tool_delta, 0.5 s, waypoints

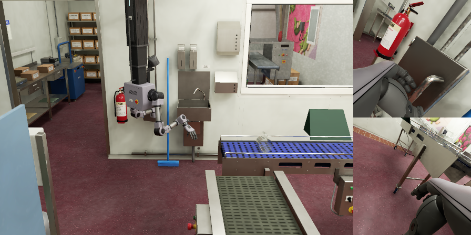R 159 1314 3146, 9 100 2, 75 -5 -66, 96, tips 15 -12 123, 26 105 124, 5 106 125, -16 106 122, -40 102 103. L -269 1319 3943, 43 34 83, 89 0 -46, 37, tips 15 -20 125, 23 -72 126, 5 -72 125, -13 -73 122, -34 -75 110. Base. Camera 2116, 0 33 94, 100 0 0

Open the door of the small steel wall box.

R500500500 L500500514500499500481t500492500i498513500m500510500r500510500l502508500 B500500500
